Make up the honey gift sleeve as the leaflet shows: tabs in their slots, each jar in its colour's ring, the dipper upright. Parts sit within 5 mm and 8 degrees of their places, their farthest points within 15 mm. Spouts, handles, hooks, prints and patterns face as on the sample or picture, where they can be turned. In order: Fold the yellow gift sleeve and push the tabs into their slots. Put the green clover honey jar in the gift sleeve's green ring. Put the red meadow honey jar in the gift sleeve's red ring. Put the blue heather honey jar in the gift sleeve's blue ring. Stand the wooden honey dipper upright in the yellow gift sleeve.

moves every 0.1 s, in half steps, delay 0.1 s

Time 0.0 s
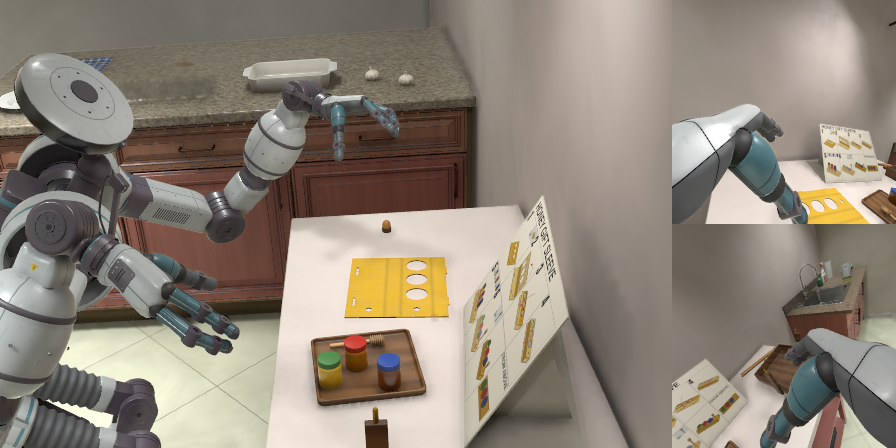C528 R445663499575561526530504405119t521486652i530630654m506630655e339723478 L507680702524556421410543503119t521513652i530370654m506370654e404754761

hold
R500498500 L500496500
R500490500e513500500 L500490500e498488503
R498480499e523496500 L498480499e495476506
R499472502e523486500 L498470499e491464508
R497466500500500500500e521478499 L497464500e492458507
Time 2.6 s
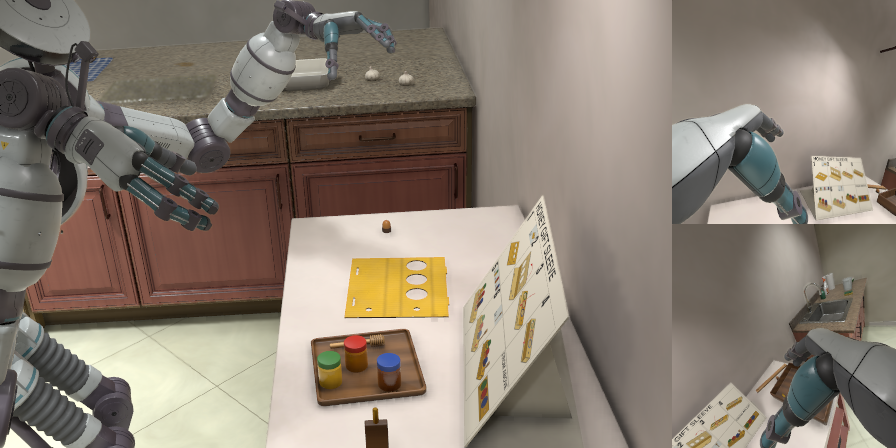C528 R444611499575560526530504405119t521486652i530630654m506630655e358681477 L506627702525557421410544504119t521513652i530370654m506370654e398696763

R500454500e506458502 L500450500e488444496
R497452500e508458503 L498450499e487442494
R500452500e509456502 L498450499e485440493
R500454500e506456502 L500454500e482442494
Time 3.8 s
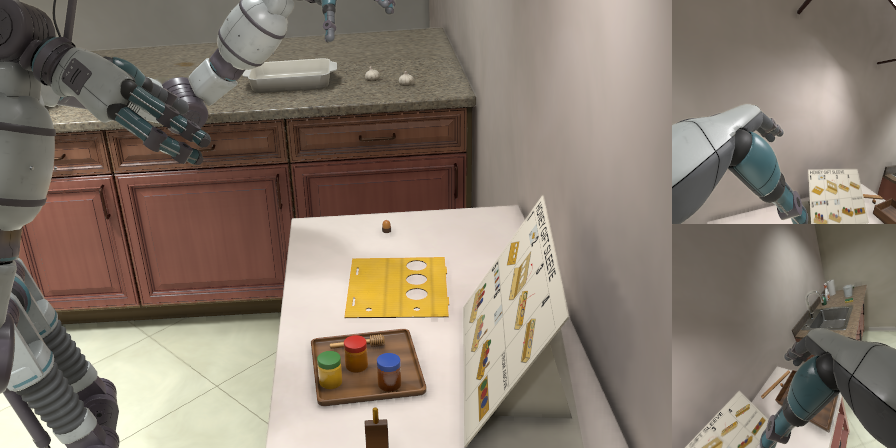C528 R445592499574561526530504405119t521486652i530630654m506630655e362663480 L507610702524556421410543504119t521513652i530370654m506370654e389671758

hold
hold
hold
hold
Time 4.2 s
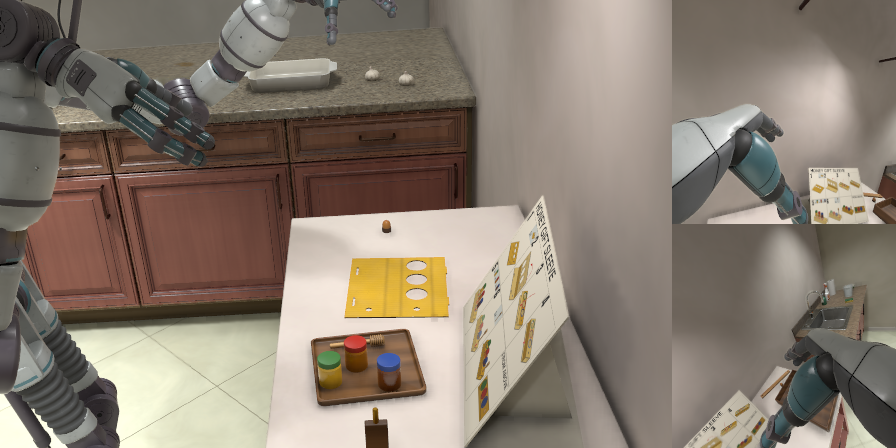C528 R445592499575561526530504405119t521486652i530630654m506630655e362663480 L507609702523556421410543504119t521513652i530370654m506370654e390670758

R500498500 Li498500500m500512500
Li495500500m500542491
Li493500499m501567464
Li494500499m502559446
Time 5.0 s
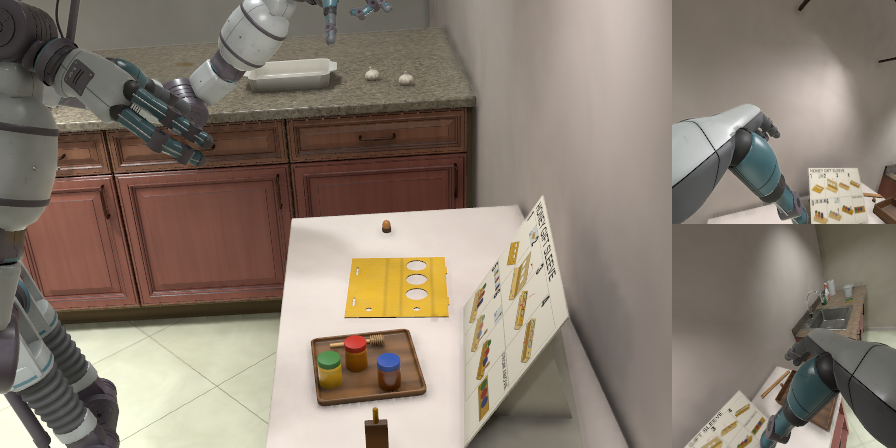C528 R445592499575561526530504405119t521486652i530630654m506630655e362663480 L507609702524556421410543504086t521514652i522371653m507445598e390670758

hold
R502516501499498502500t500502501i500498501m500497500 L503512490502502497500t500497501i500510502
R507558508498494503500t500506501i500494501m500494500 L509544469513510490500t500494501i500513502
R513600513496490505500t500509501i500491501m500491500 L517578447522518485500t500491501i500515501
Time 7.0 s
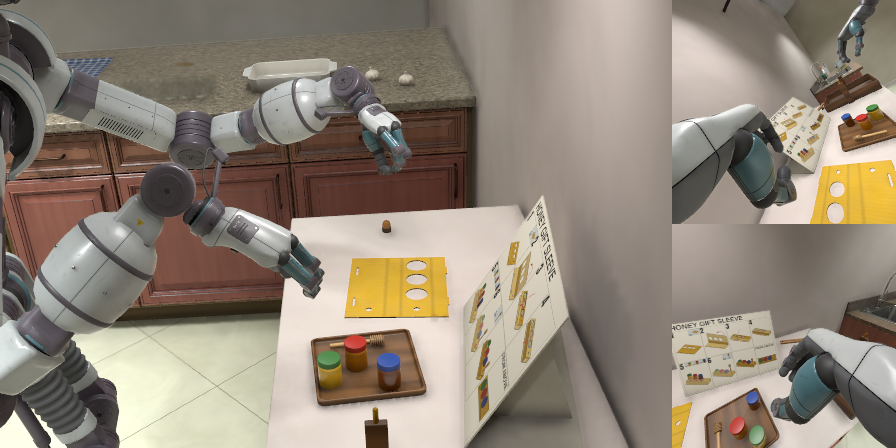C528 R477674535535586536575497434034t522531653i530584654m506587654e351690494 L523687653528588462466546582014t524466634i526418635m509446593e400683725

R577546584487474513500 L518594438528522481500t500501500i500501500m500499500
R577542584488474511500 L517592440525522481500t500499500i500499500m500500501
R573532578488476511500e598444496 L515586443522520482500i500499500m500500501
R570526576490478510500e597452506 L514580447522518482500i500499500
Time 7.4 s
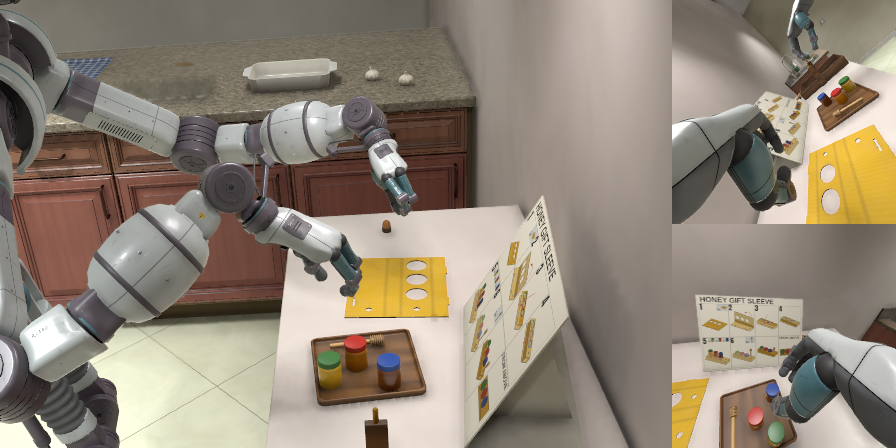C528 R491684552520592533586500449037t522529653i530587654m506587654e370681492 L527706641534590473485534593014t524466633i526419635m509446593e404683714

R568518572490478510500e598484534 L514572457524516483500
R567522576491478511500e600532574 L510572467522518485500
R573514581490476513500e606532589 L512566479521518483500
R578514588487474513500 L513566487522520482500
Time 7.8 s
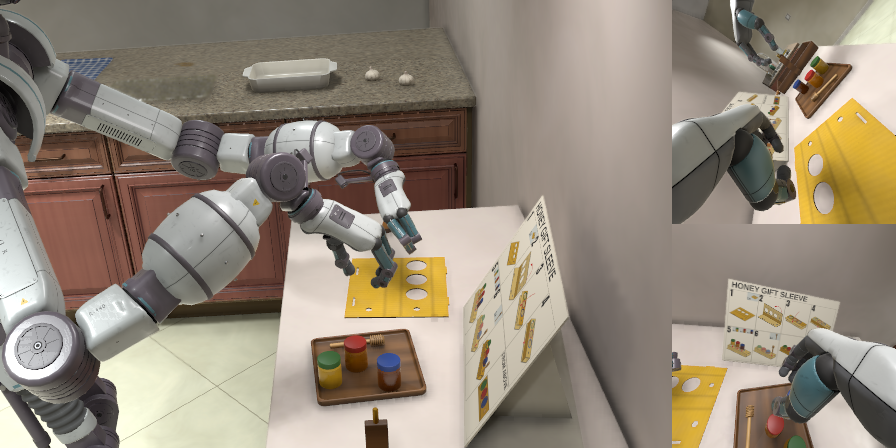C528 R503689566507596529592505462037t522529653i530587654m506587654e390682504 L530721633542589482500519598013t524465633i526418635m509446593e407682706

R583510591486472512500 L512570492521518483500e512484479
R582510596486472514500 L511570496516512490500e516478487
R582506596486472514500 L510556500e513480493
R582502596486472514500 L506526499e508488496
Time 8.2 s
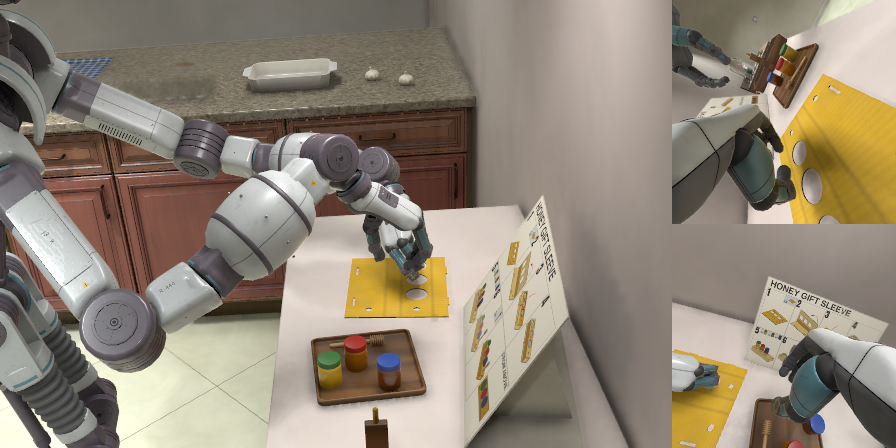C528 R519692585491598519597512480037t522529653i530587654m506587654e413679523 L532735632548587489512506599013t524465633i526418635m509446593e410678703

R566500575490476510500
R535498540495488503500
hold
hold
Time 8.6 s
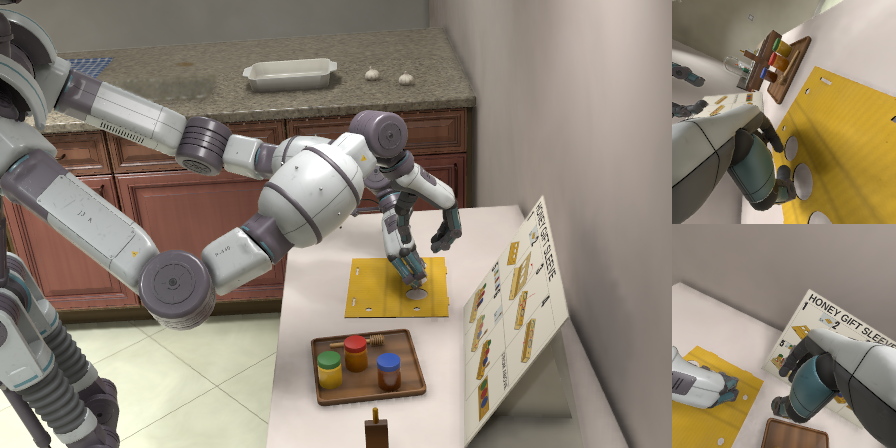C528 R530692597483598511598518492037t522529653i530587654m506587654e423676534 L533737633548587489512506599013t524465633i526418635m509446593e410678703

hold
R500502497500500500500
R502502501
L502502504
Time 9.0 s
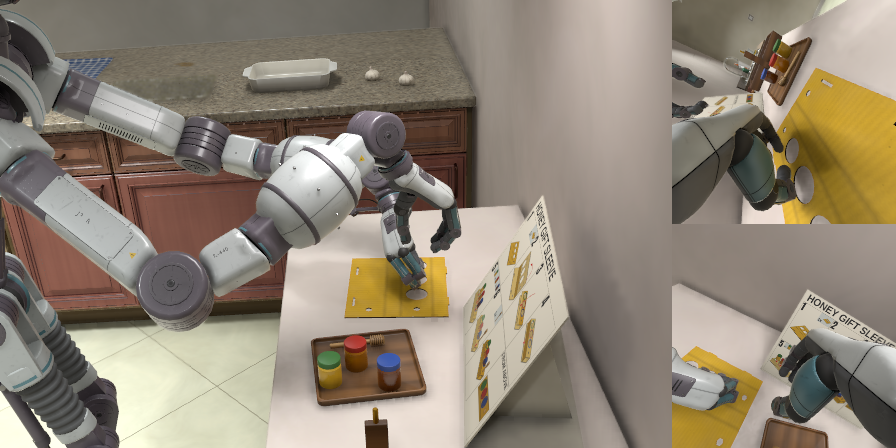C528 R529692596484598512598517492037t522529653i530587654m506587654e423676534 L533737632548587489512506599013t524465633i526418635m509446593e410678703

L502500504
hold
hold
hold
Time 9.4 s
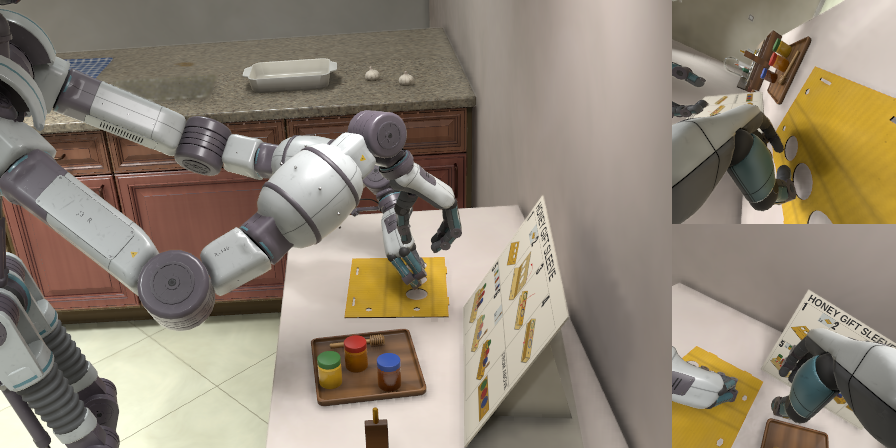C528 R530692596484598512598517492037t522529653i530587654m506587654e423676534 L533737632548587489512506599013t524465633i526418635m509446593e410677702

hold
L502502501
L500504503
L496506505
L496510505
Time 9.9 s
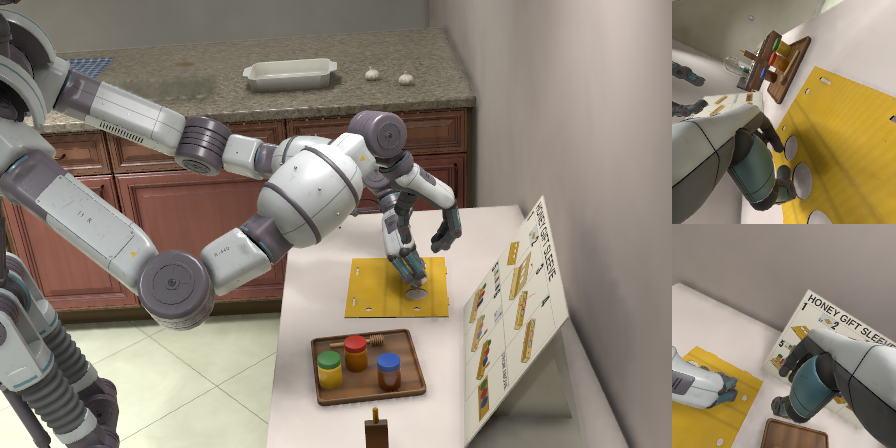C528 R530692596484598512598517492037t522529653i530587654m506587654e423676534 L533738633548587489512506599013t524465633i526418635m509446593e410678703

L498512503
L500512500
L500512500e502496501
L500512500e503494502
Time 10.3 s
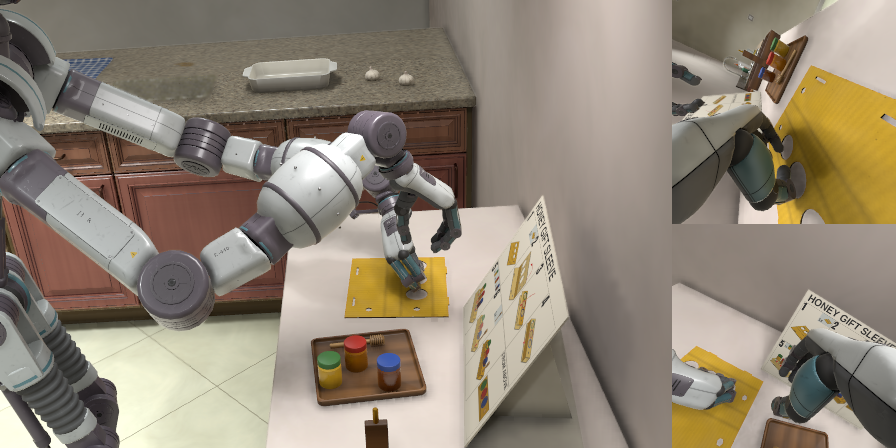C528 R530692596484598512598517492037t522529653i530587654m506587654e423676534 L533740633548587489512507599013t524465633i526418635m509446593e410678702

L502510501501500498500e503492505
L500512500e502496501
L500512500
L500498500
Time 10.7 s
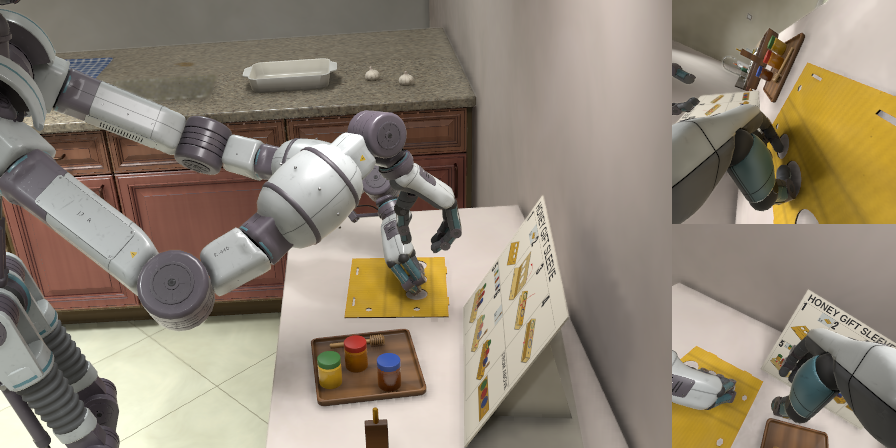C528 R529692596484598512598517492037t522529653i530587654m506587654e423676534 L533742633549586489512506599012t523465633i526418635m509446593e410677703

Lt501501501
hold
hold
L500500500
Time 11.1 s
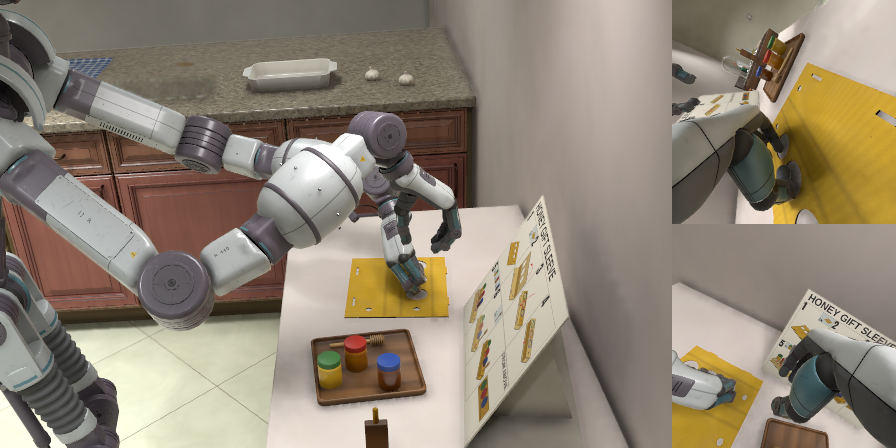C528 R530692596484598512598517492037t522529653i530587654m506587654e423676534 L533741633549587489512506599013t524465633i526418635m509446593e410677703

hold
Lt500497500i500503500
Lt500495500i500505500
hold
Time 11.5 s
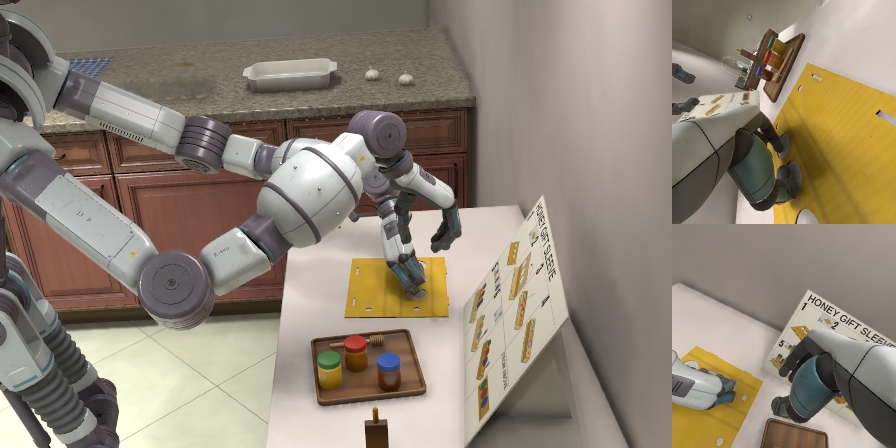C528 R530692596484598512598517492037t522529653i530587654m506587654e423676534 L533741633549587489512506599011t524464633i526420635m509446593e410677703

Li500505500
Li500505500
Lt500499500
Lt500497500i500505500
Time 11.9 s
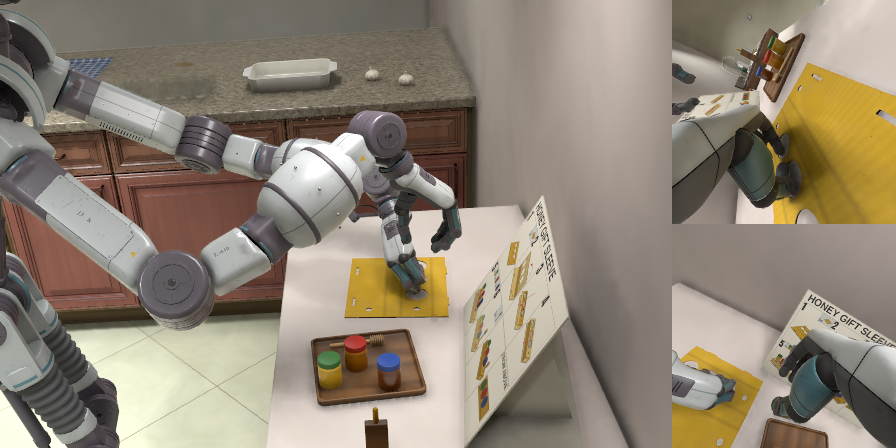C528 R530692596484598512598517492037t522529653i530587654m506587654e423676534 L533741633549587489512506599004t524460633i527426635m509446593e410677703

Lt500496500i500505500
Lt500496500i500505500
Lt500499499i500501499m500500499
Lt501497498i501503498m500500497
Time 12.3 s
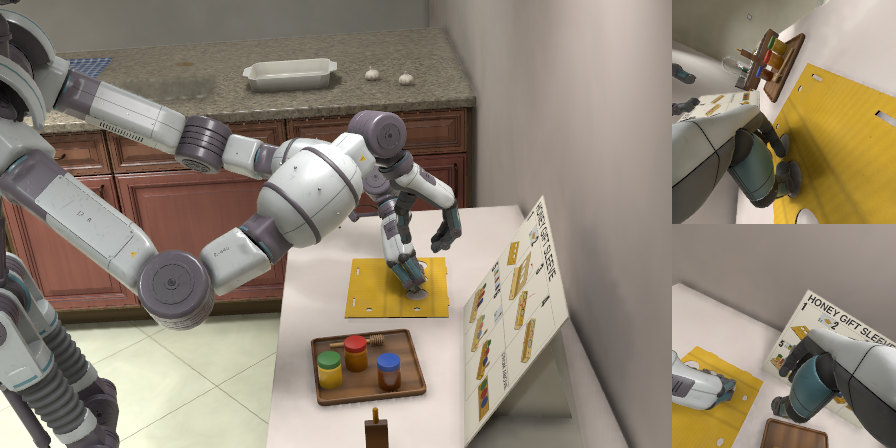C528 R529692596484598512598517492037t522529653i530587654m506587654e423676534 L533741633549587489512506599001t524458634i527429636m509446593e410677703

Lt501495498i501505498m500500496
L500502500m500500496
L500504500t501496499m500500497
Li501504498
L500504500
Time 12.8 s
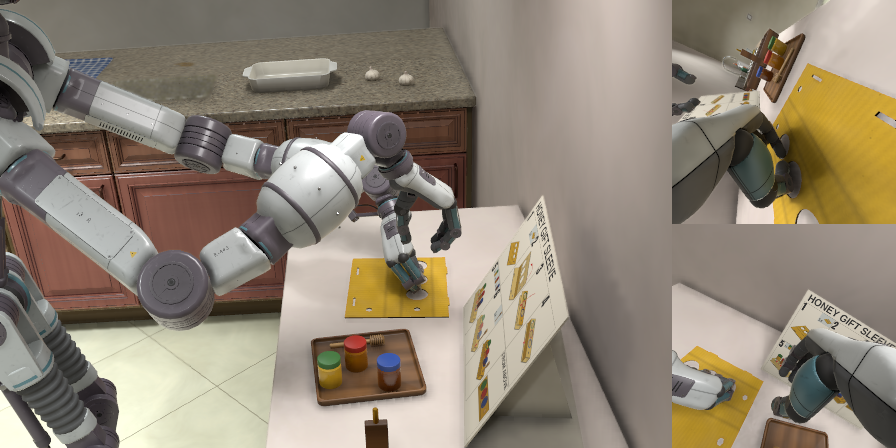C528 R529692596484598512598517492037t522529653i530587654m506587654e423676534 L533741633549587489512506599000t524458633i527430636m509446588e410677703

hold
hold
hold
L500498500500500497500
L499492502499500492500
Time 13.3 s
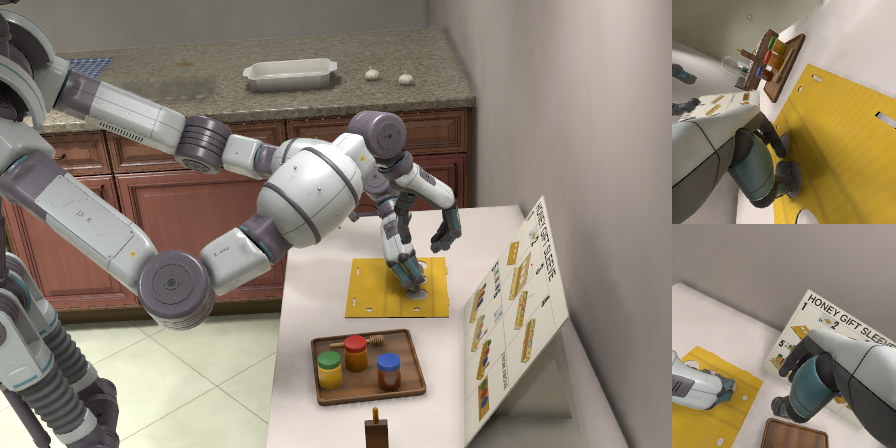C528 R529692596484598512598517492037t522529653i530587654m506587654e423676534 L533741633549586489512506599000t524457633i528430636m509446588e410677704

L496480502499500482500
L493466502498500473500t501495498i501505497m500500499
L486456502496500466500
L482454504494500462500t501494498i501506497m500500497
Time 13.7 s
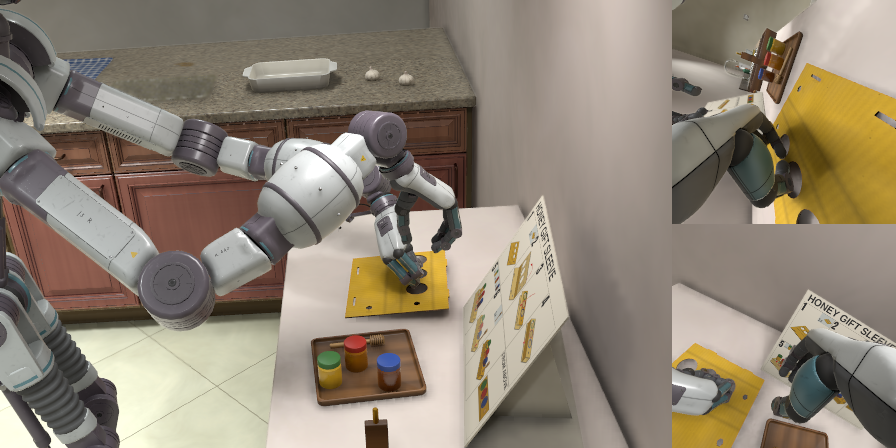C528 R530692596484598512598517492037t522529653i530587654m506587654e423676534 L532735633563577488513505599000t524457633i528430636m509446587e404683713

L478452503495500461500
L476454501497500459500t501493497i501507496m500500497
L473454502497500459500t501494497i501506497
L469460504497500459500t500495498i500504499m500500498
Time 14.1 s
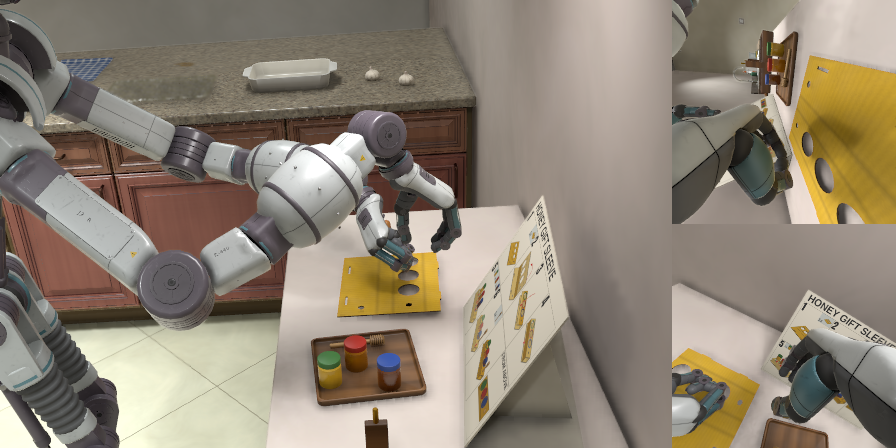C528 R530692596484598512598517492037t522529653i530587654m506587654e423676534 L528724634581557487514503599000t525452631i529436633m509445584e394692724

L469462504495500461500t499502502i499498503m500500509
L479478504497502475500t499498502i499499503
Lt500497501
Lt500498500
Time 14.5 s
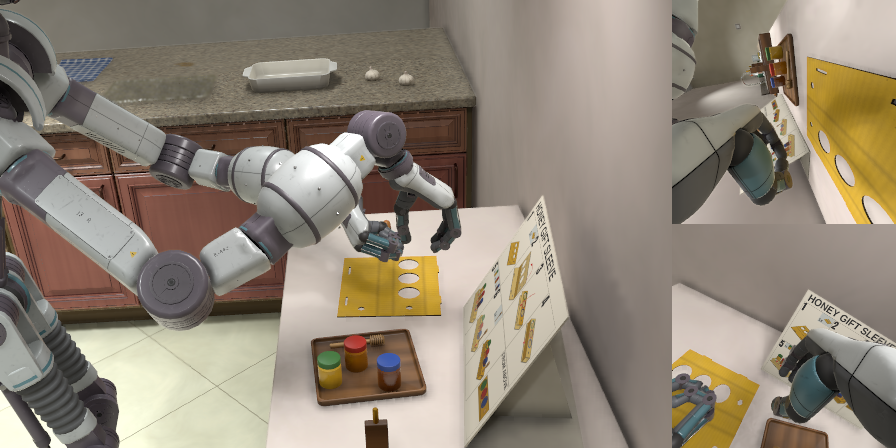C528 R529691596484598512598517492037t522529653i530587654m506587654e423676534 L524718634590541485515502599000t524452634i528434636m509446592e387697728

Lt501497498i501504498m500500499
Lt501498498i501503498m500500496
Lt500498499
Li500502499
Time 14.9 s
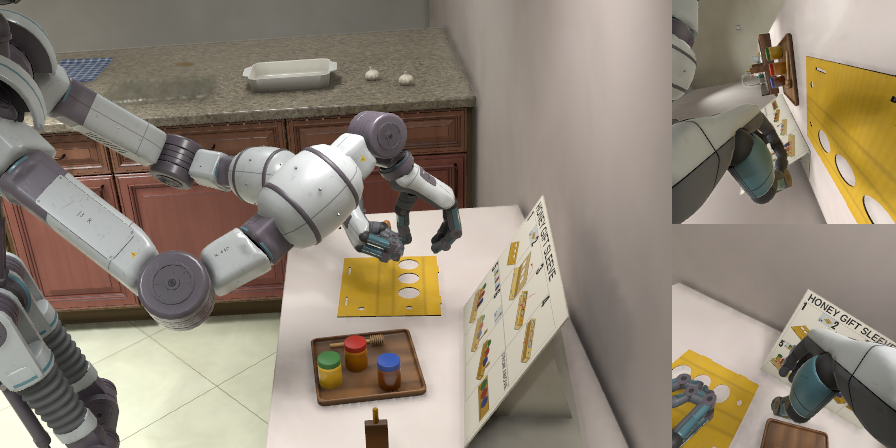C528 R530692596484598512598517492037t522529653i530587654m506587654e423676534 L524719634590542485515502599000t524451633i528435635m509446589e387697728

L503508500501500511500t500501500i500499500
L509518502501500524500t500507501i499492500m500500502
L514522501502500532500t500512500i498485500m500500503
L514526501503500538500t500512500i498485500m500500504
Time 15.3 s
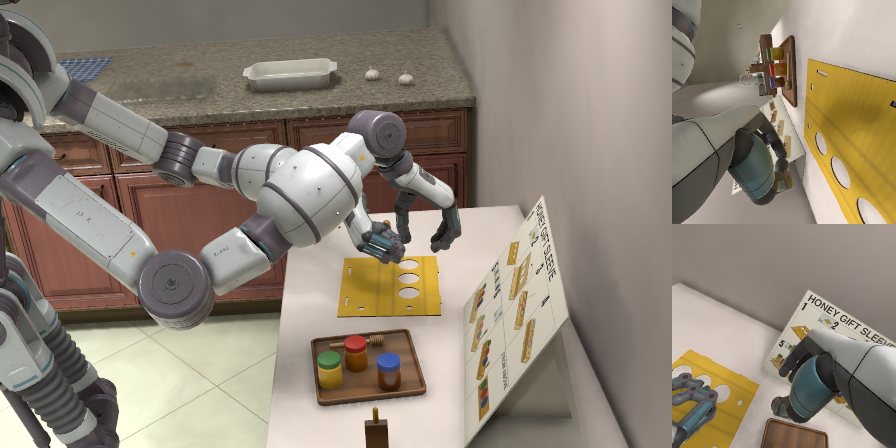C528 R530692596484598512598517492037t522529653i530587654m506587654e423676534 L525722634584553485515504599000t524457634i527428635m509446590e391694727

L514526501503498538500
L514524501503498538500
L514526501503500538500
L516526502503500538500
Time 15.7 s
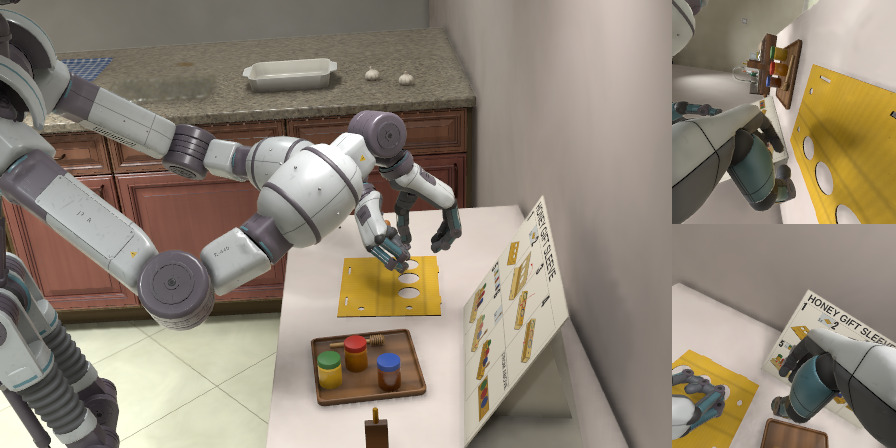C528 R529692596484598512598517492037t522529653i530587654m506587654e423676534 L527728635567573487513506599013t524465633i526418635m509446593e399686721

L514536501504500537500
L508548499505498532500
L504540498503500522500
hold
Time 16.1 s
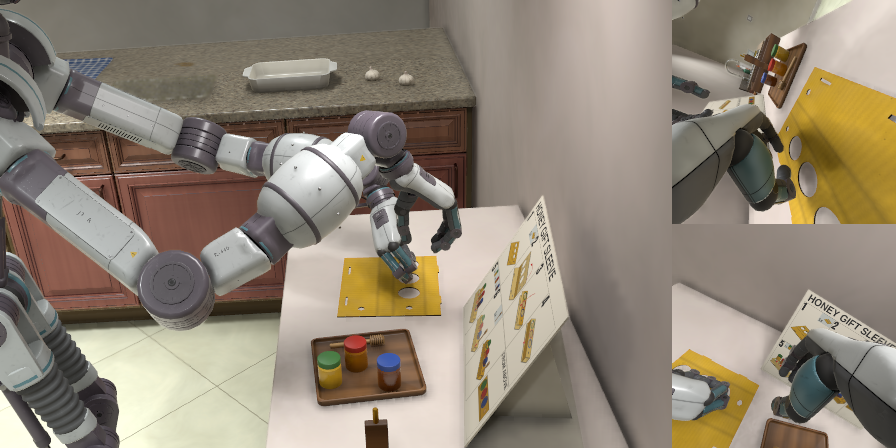C528 R530692596483598512598517492037t522529653i530587654m506587654e423676534 L529737635550586489511506599013t524465633i526418635m509446593e406681711

hold
hold
L499502502
hold
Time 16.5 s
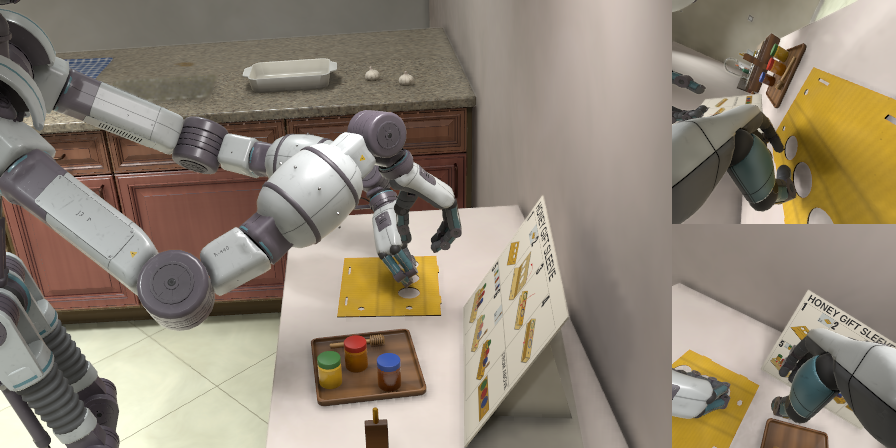C528 R529692596484598512598517492037t522529653i530587654m506587654e423676534 L528737635549586489511506599013t524465633i526418635m509446593e407680710

hold
L500500497
hold
hold
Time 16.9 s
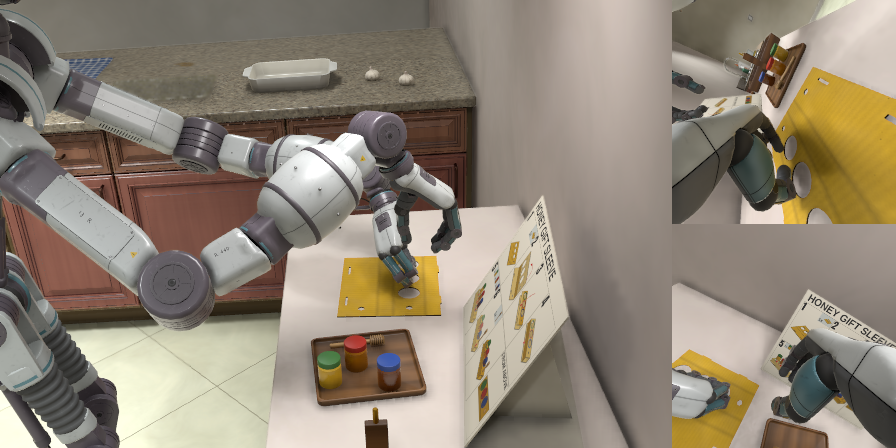C528 R530692596484598512598517492037t522529653i530587654m506587654e423676534 L528737635549586489511506599013t524465633i526418635m509446593e407680710

L498500499
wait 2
L500502500
L500504500
L500508500
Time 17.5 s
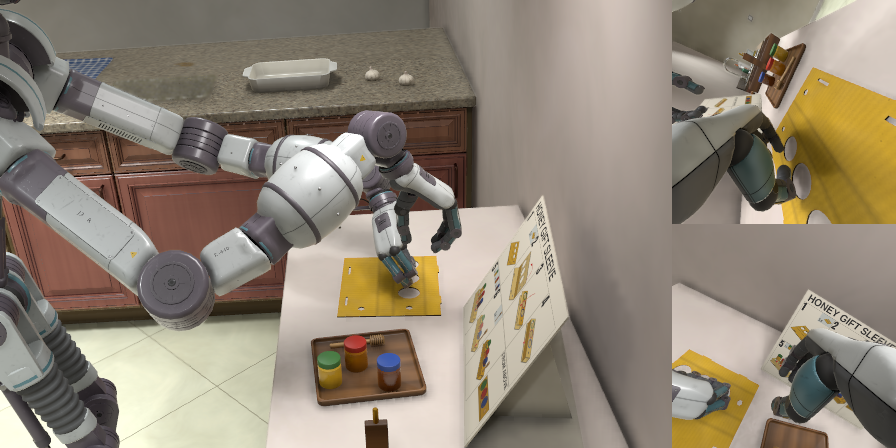C528 R530692596484598512598517492037t522529653i530587654m506587654e423676534 L528737635549586489511506599013t524465633i526418635m509446593e407680710

L500510500
L500512500
L500512500
L502512501
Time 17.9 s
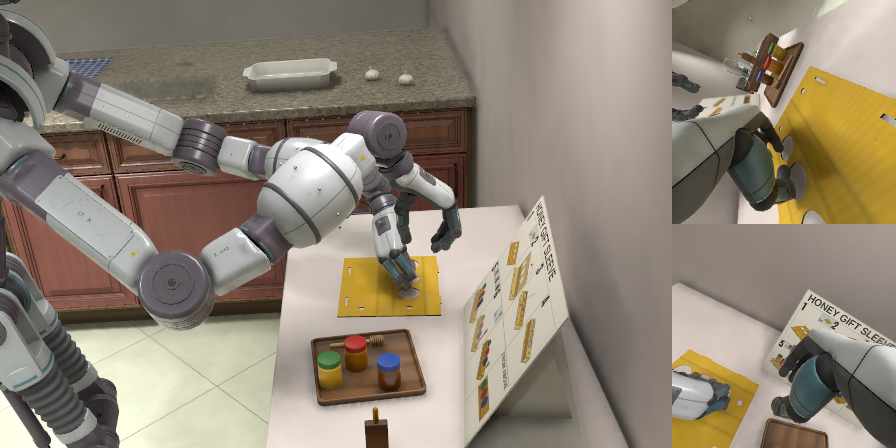C528 R530692596484598512598517492037t522529653i530587654m506587654e423676534 L528740635549586489511506599013t524465633i526418635m509446593e406681709

L500512500
L500512500
L500512500
L500500500
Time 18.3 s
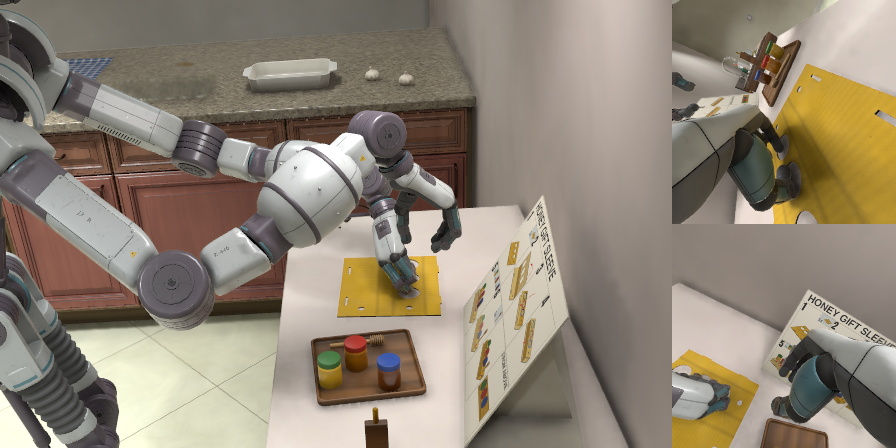C528 R529692596484598512598517492037t522529653i530587654m506587654e423676534 L528741635549586489512506599013t524465633i526418635m509446593e406681709

hold
hold
hold
hold
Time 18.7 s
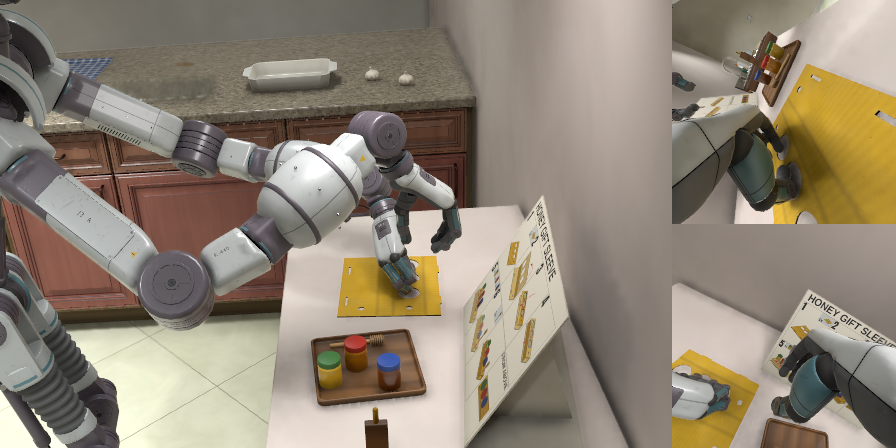C528 R530692596484598512598517492037t522529653i530587654m506587654e423676534 L528741635549586489511506599013t524465633i526418635m509446593e406682709

hold
Lt500499500i500501500
Lt500495500i500505500
hold
Li500505500
Li500505500
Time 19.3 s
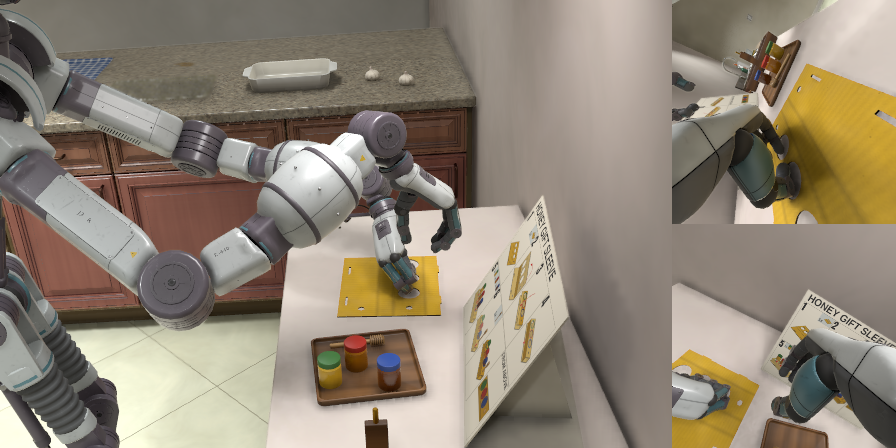C528 R530692596484598512598517492037t522529653i530587654m506587654e423676534 L528741635549586489511506599006t524461633i526423636m509446593e406682709

Li500505500
Lt500498500i501505500
Lt500497500i501505500
Lt500496500i501505500
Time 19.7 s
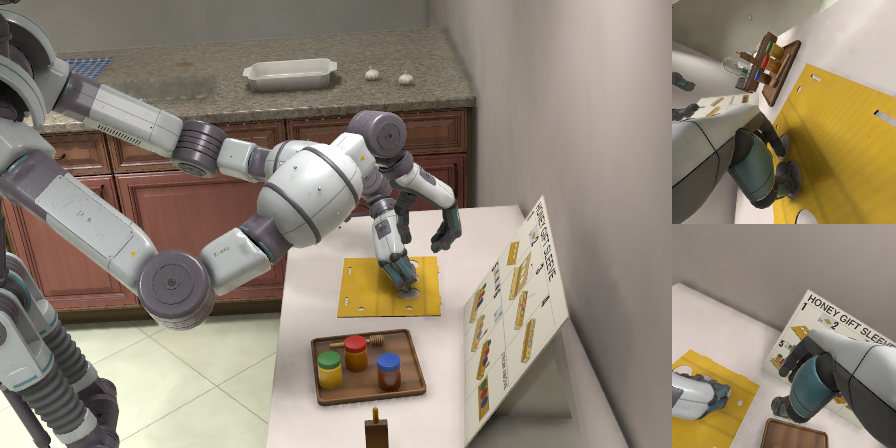C528 R530692596484598512598517492037t522529653i530587654m506587654e423676534 L528741635549586489511506599001t524459633i527429636m509446593e406682709

Lt500496500i500505500
L502502501t500498498i500503498m500500499
Lt501497498m500500497
Li501503497m500500496
Lt501496499i501505498m500500496
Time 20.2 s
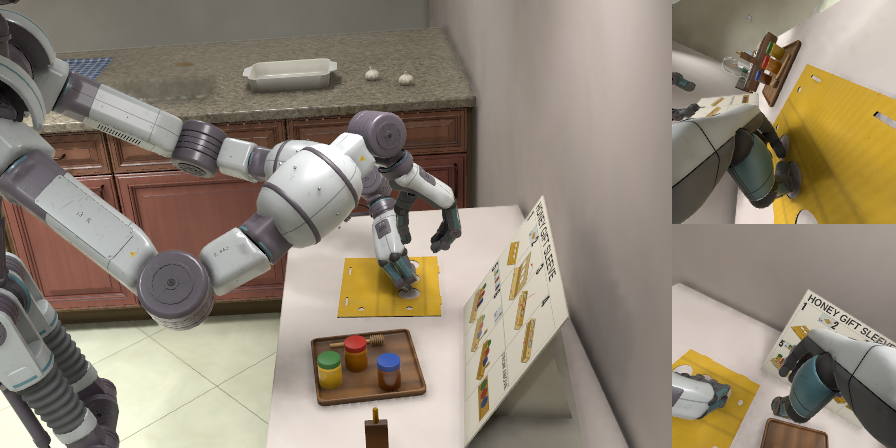C528 R529692596484598512598517492037t522529653i530587654m506587654e423676534 L528741635549586489511506599000t524458633i527430636m509446591e406681709

hold
hold
hold
L500498500500498497500
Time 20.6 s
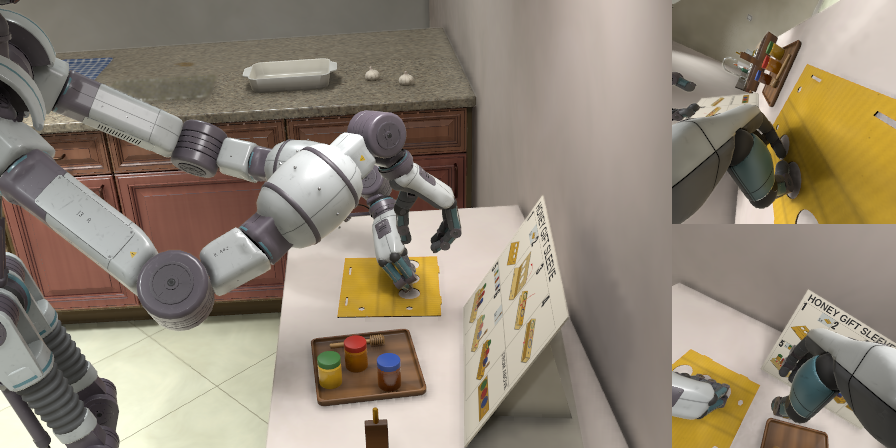C528 R529692596484598512598517492037t522529653i530587654m506587654e423676534 L528741635549586489511506599000t524458633i527430636m509446588e406681709

L500492500499498492500
L497478500499500482500m500500499
L493466502498500473500t501495498i501505497m500500498
L486458504496500466500t501494498i501506497m500500497
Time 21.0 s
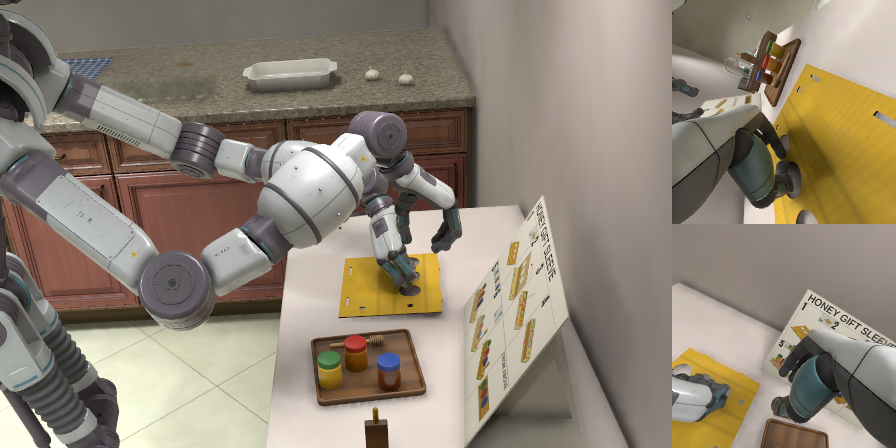C528 R530692596484598512598517492037t522529653i530587654m506587654e423676534 L528737635558580489511505599000t524458633i527431636m509445587e403685714

L482452504497500462500
L479452501497500459500t501493497i501507496m500500498
L476452501497500459500t501492497m500500498
L473456502495500461500i501508496
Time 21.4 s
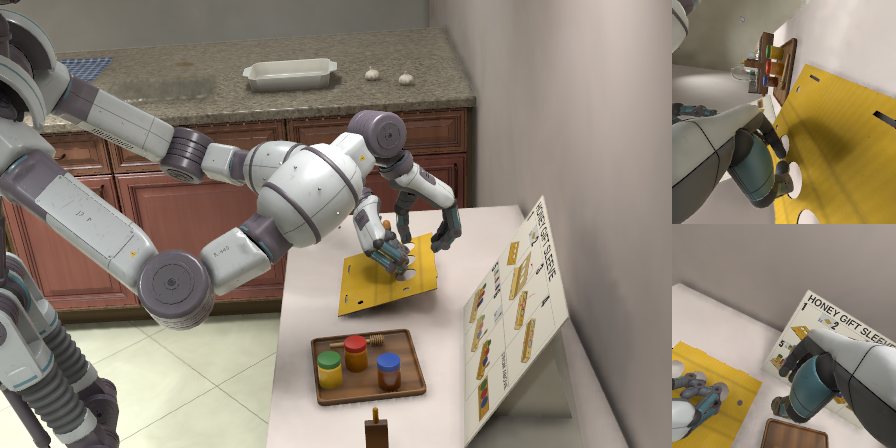C528 R530692596484598512598517492037t522529653i530587654m506587654e423676534 L525727635577562488513504599000t524458634i527431636m509445584e393693724

L470456502495500461500
L468462502495500461500t502491496i502509495m500499498
L469468504497500462500
L475476503498500470500t501490495i502510494m500499498
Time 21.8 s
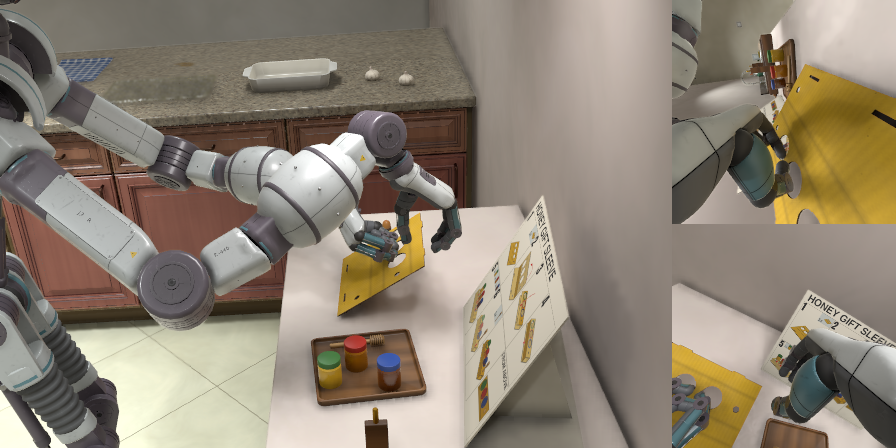C528 R530692596484598512598517492037t522529653i530587654m506587654e423676534 L520718635591539486514503599000t524457634i527430636m509445582e382700731

L482482501498500480500
Lt501489494i502511493m500500498
hold
hold
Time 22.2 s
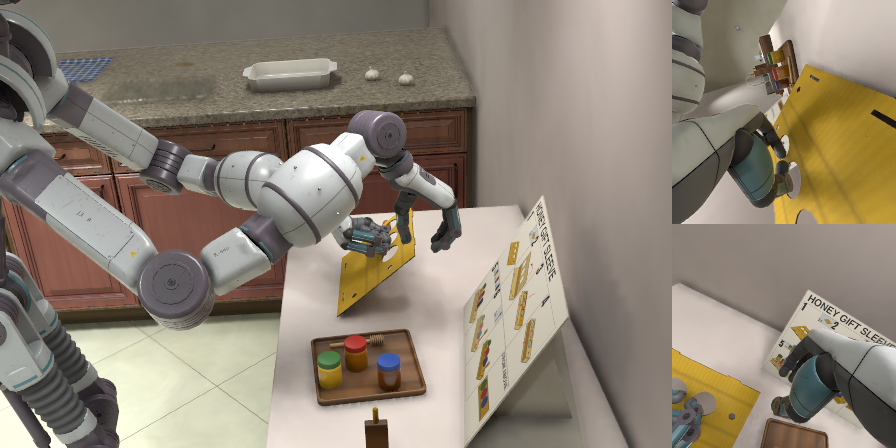C528 R530692596484598512598517492037t522529653i530587654m506587654e423676534 L517715635594531486514503599000t524457633i527430636m509444580e379702732

L500500500501502498500
hold
L499500502500500500500
R497506510t500501500
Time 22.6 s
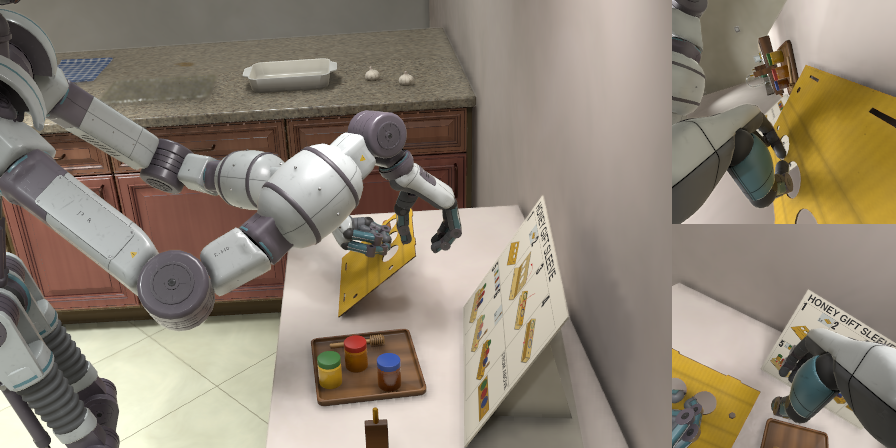C528 R530692596484598512598517492037t522529653i530587654m506587654e423676534 L517715636594531486515502599000t524457633i527430636m509444580e379701733

R493516528500496500500t500505499i500497500m500498500 Lt502488495i503512493m500500499
R489526543t500501500i500499500m500499500
R490528548500494500500t500503500i500498500m500499500
R490530545t500507499i500496499m500497499
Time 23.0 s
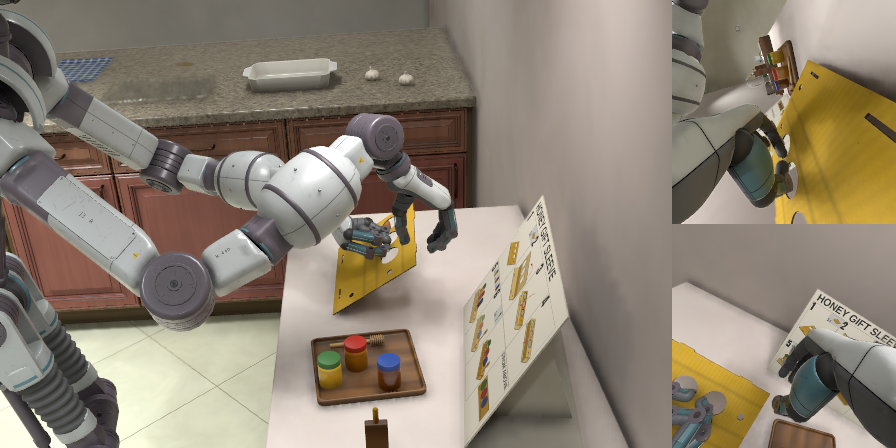C528 R528696603483598511598518494034t522532653i530586654m506586654e423678537 L517715636594531486514502599000t523457634i529430637m509444579e379702733

R492528539500496500500t500502500i500497500m500497500
R492532527500496500500t500503500i500498500m500499500
R492534517t500508498i500495499m500497499
R493538509t500498500i500501500m500501500
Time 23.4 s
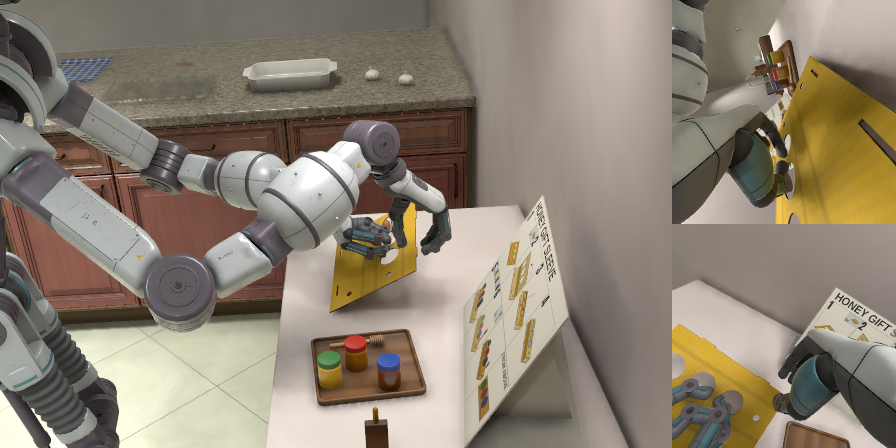C528 R526702609483598511598518497025t522537653i530582654m506583654e422681539 L517715636594531486514502599000t523457634i529430637m509444579e379702733

R493538505i500501501m500499501
R495530503i500502501m500500501
hold
hold
